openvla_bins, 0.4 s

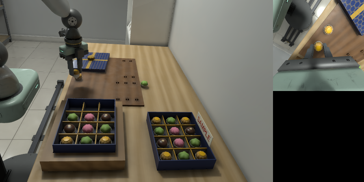R -265 -86 942, -8 85 53, 64 -36 68, 33. Base. Camera 528, 8 -85 -52

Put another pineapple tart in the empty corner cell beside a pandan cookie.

142 142 67 128 128 128 68 128 128 128
